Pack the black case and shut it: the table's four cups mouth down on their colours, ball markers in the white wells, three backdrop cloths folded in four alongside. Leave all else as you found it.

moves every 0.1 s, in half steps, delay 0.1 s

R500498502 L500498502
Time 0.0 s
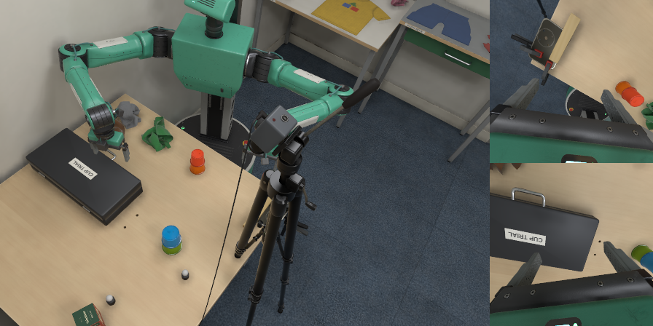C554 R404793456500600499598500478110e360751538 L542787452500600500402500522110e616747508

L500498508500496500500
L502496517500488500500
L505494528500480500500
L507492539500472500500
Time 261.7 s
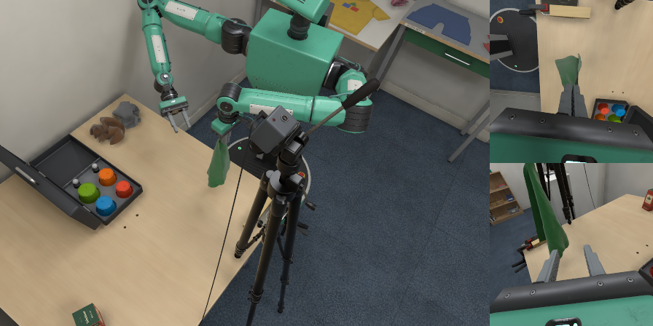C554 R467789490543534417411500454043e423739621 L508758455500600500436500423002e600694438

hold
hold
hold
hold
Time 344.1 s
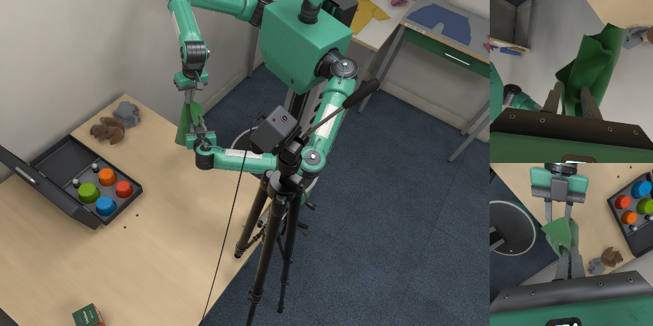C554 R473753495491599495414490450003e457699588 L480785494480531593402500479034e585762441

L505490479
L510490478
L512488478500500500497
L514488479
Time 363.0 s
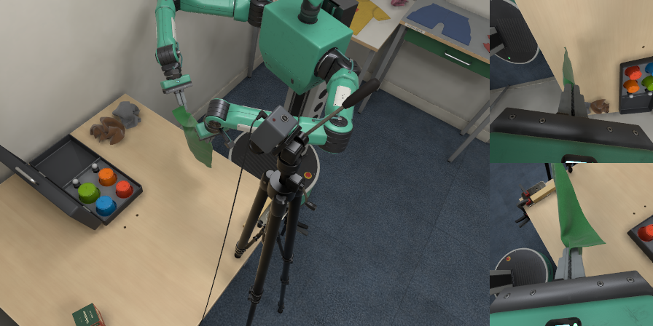C554 R467781508534574443414500448003e440738632 L493768465489597521412500452002e591714439

R513522483481496487500 L498438508478496488500
R513522483480496489500 L500438508481494487500
R515520483482498489500 L500440508480496489500
R514516485484498490500 L500450506482496491500
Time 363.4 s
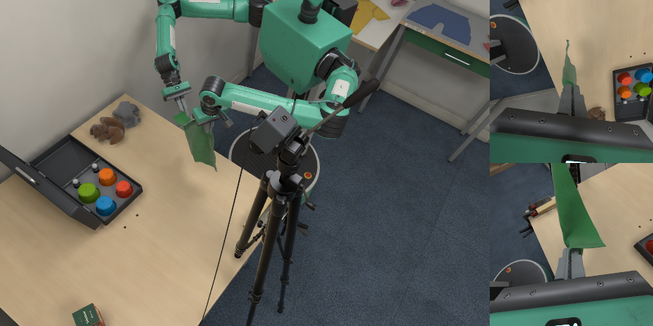C554 R469786504542563434416500446003e441747633 L492755467497600506414500449002e586704444

R511512490487498493500 L501462504487496493500
R505506495 L501478502493498496500
R502502499
L504498501
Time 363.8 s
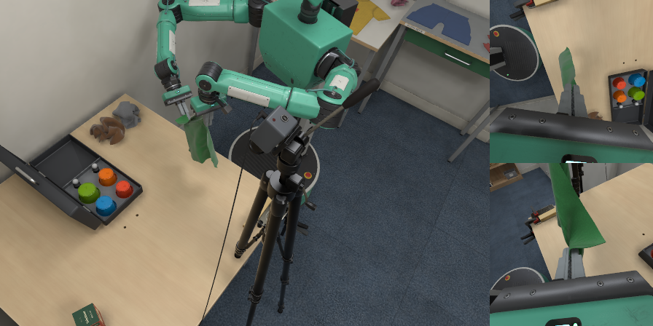C554 R470788502545557431416500445003e441751633 L492750467500600500415500448002e583700447

R504498501500500500500
R502498500
hold
hold
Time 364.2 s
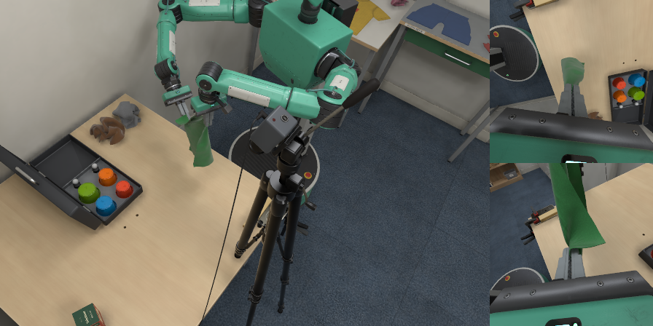C554 R470788502545557431416500445003e441752633 L492750467500600500414500448002e583700447

hold
R504498501500500500537
hold
hold
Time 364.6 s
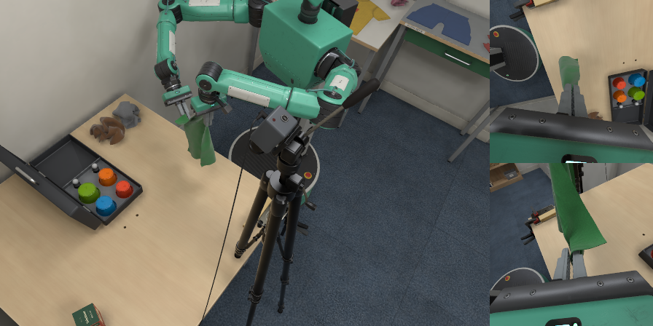C554 R470788502545557431416500445028e441752633 L492750467500600500414500448002e583700447

hold
hold
hold
hold
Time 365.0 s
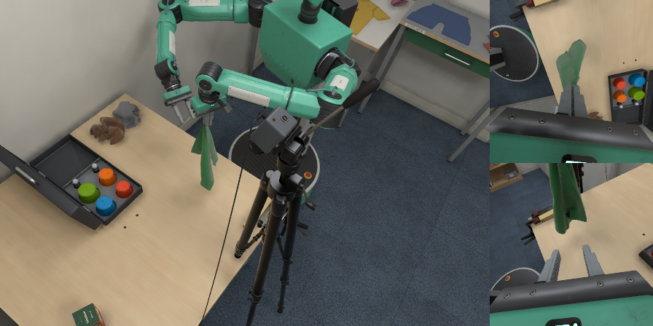C554 R470788502545557431416500445040e441752633 L492750467500600500414500448002e583700447

hold
R504498499
R505498497
hold
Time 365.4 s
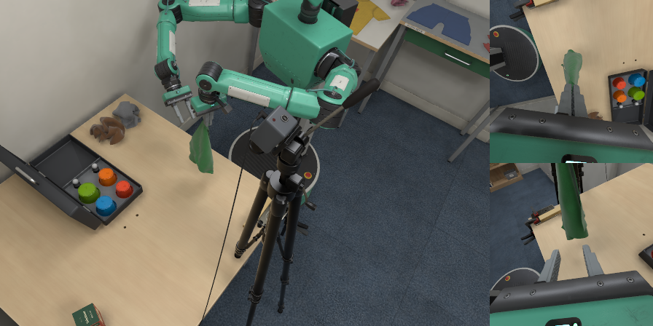C554 R471788502545557431416500445040e441752633 L492750467500600500414500448002e583700447

hold
hold
hold
hold
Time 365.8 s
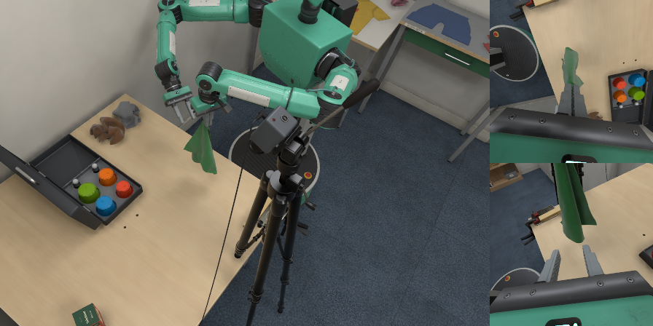C554 R471788502545557431416500445040e441752633 L492750467500600500414500448002e583700447

hold
hold
R498502508497500497500
R495508513491500496504
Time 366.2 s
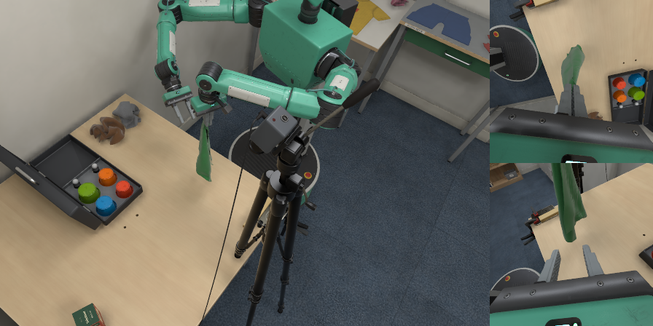C554 R470788502545556431416500445040e441752633 L492750467500600500414500448002e583700447

R491516518487500493500
R491520518486500490500
R498528510486500490500
R507534498486500490500
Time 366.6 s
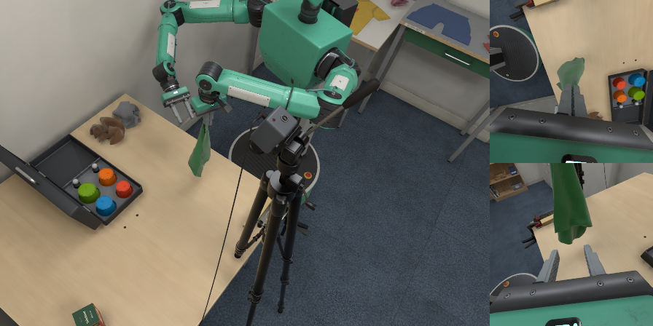C554 R468792505548547426416500445044e444761639 L492750468500600500414500448002e583700447

R514538487488500491500
R515538481487500493500
R517540480487500493500
R519540482487500493500
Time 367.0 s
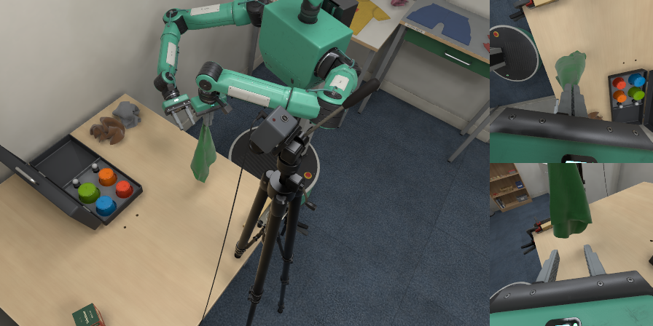C554 R471801502551537422416500445044e447772637 L492750467500600500414500448002e583700447

R514532485491500494500
R511524488493500496500
R506512493
hold
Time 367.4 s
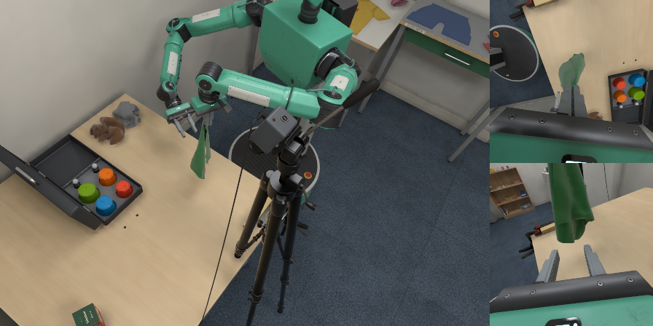C554 R473807499552531421417500445044e450780635 L492750467500600500414500448002e583700447

hold
hold
hold
hold
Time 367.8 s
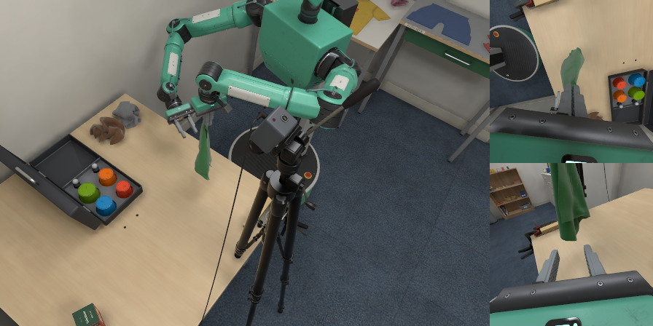C554 R473807499552531420416500445044e450779635 L492750467500600500414500448002e583700447

hold
hold
hold
hold
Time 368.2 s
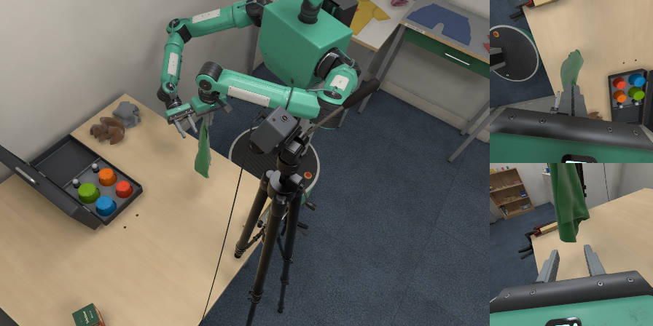C554 R473807499552531420416500445044e450779635 L492750467500600500414500448002e583700447

hold
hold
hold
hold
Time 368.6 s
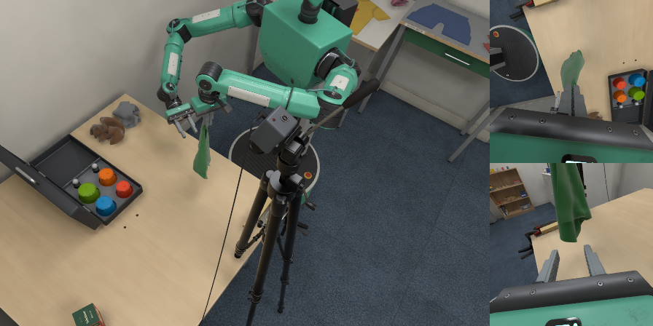C554 R473807499552531420416500445044e450779635 L492750467500600500414500448002e583700447

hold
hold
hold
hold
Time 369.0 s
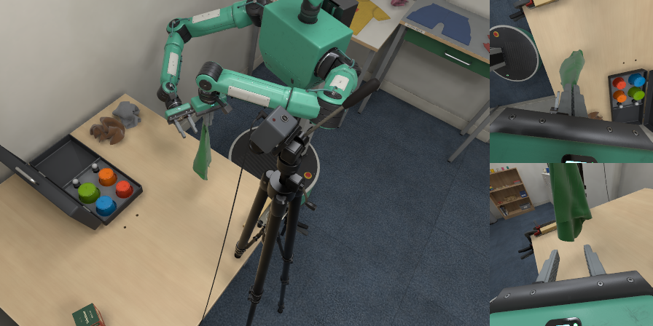C554 R473807499552531420416500445044e450779635 L492750467500600500414500448002e583700447

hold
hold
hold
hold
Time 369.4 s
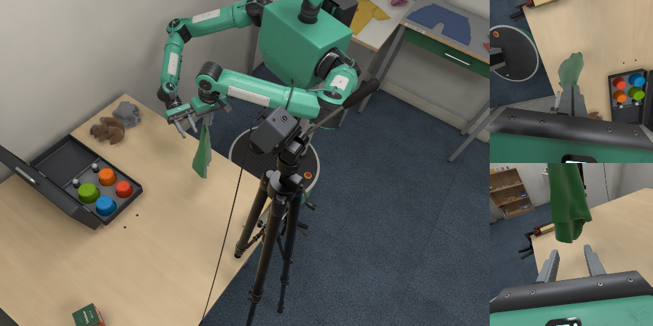C554 R473807499552531420416500445044e450779635 L492750467500600500414500448002e583700447

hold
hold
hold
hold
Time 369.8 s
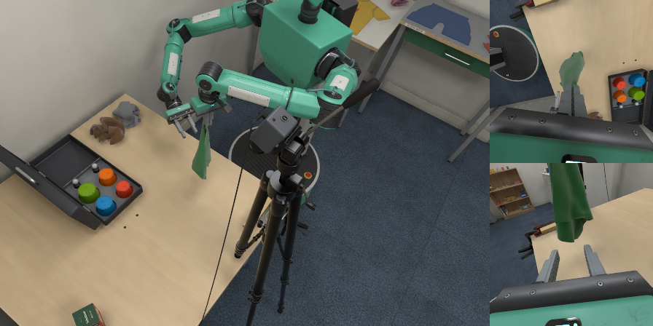C554 R473807499552531420416500445044e450779635 L492750467500600500414500448002e583700447

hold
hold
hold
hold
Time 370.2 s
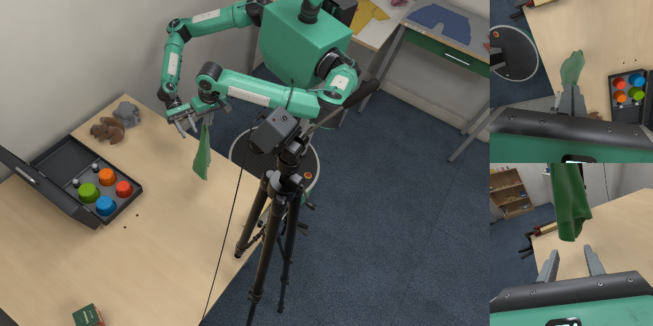C554 R473807499552531420416500445044e450779635 L492750467500600500414500448002e583700447

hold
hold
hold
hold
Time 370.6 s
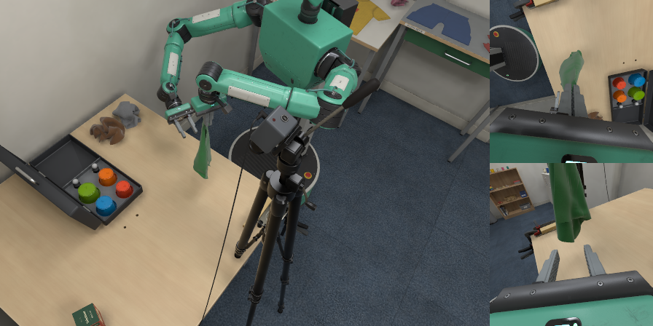C554 R473807499552531420416500445044e450779635 L492750467500600500414500448002e583700447

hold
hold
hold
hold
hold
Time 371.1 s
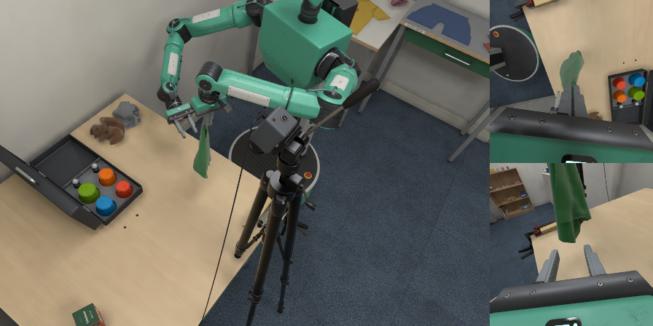C554 R473807499552531420416500445044e450779635 L492750467500600500414500448002e583700447

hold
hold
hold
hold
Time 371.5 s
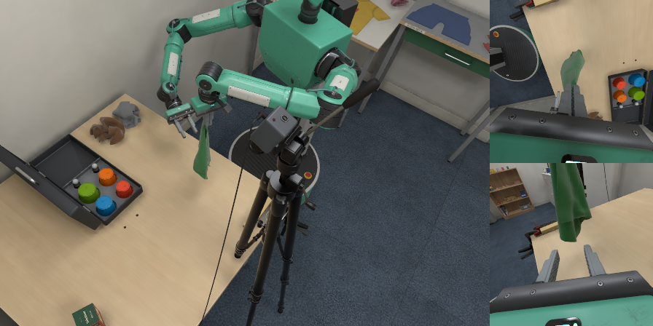C554 R473807499552531420416500445044e450779635 L492750467500600500414500448002e583700447

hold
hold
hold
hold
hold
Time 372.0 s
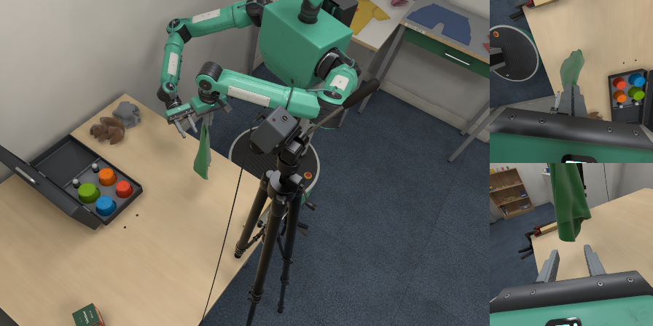C554 R473807499552531420416500445044e450779635 L492750467500600500414500448002e583700447

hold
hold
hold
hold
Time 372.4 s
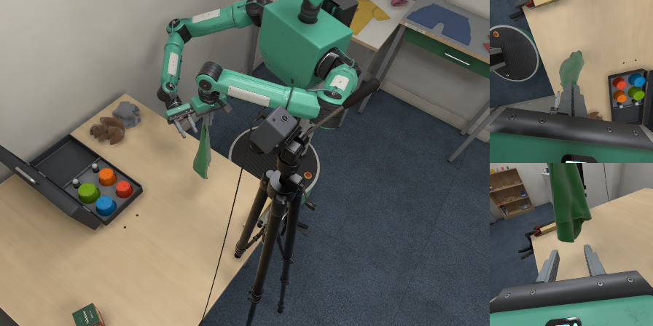C554 R473807499552531420416500445044e450779635 L492750467500600500414500448002e583700447

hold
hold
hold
R504496501500502500500e497494497 L503498503500494500500e497494505
R504492501500504500500 L505498503500490500500
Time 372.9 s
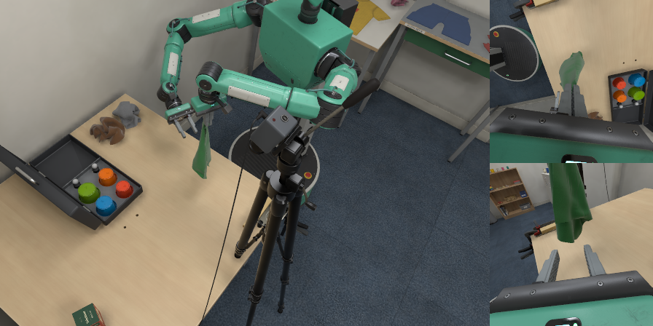C554 R473807499552531420416500445044e449779636 L492750468500600500415500447002e583699447

R504490501500506500500 L509496506500484500500
R504488501500508500500 L511498507500480500500
R504486501500508500500 L511498505500480500500
R504486501500508500500 L509498504500480500500
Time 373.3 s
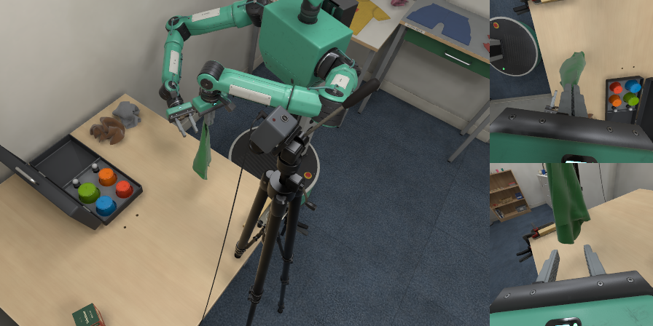C554 R473804499548531418414500450044e448776637 L493750469500600500422500437002e585698447

R503490503500508500500 L509498506500478500500
R505488503500508500500 L511498507500478500500
R504486501500508500500 L511498507500480500500
R506486501500508500500 L511498507500478500500
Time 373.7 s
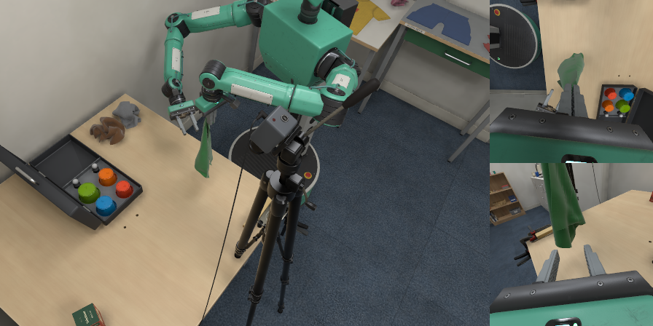C554 R474802499543531415411500455044e447773639 L495750470500600500433500426002e586697447

R504488501500508500500 L511498507500478500500
R503488503500508500500 L509498506500480500500
R504488501500508500500 L509498506500480500500
R506488501500508500500 L509498506500478500500
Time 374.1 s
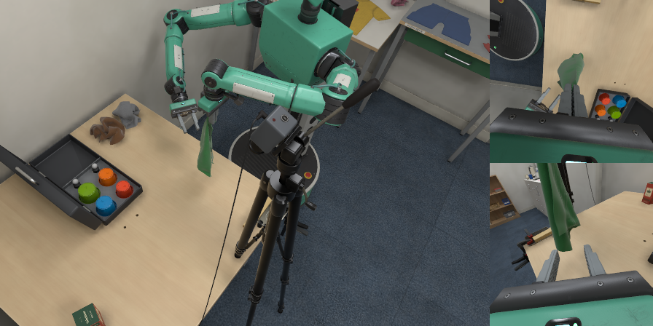C554 R474800500538531413408500460044e446769640 L496750471500600500445500416002e587696447

R506488501500508500500 L511498507502478500500
R504488501500508500500 L511498507502478500500
R504488501500508500500 L511498507500480500500e503490503
R504488501500508500500 L511498507500480500500
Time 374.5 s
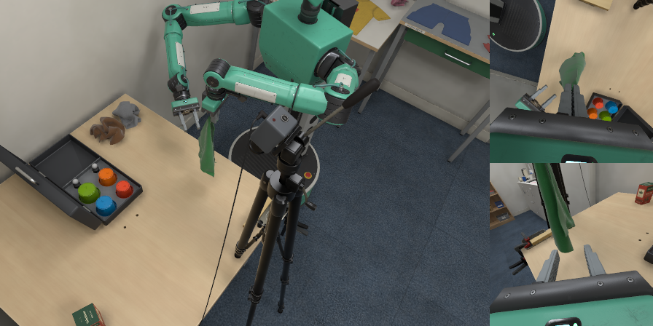C554 R475798500533531411406500466044e444763639 L498750472500600500459500409002e588694448

R503488503500506500500 L509498506500482500500
R503490503500504500500 L507498504500486500500
hold
hold
